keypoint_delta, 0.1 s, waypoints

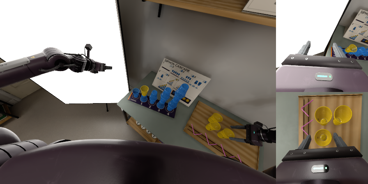R 647 678 125, -41 87 27, 56 1 83, 78. L -223 413 495, 28 66 70, 93 0 -38, 78. Base. Camera 1562, 0 83 56, 100 0 0

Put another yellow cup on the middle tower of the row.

R500504500 L500500500500499499500500500 B500500500
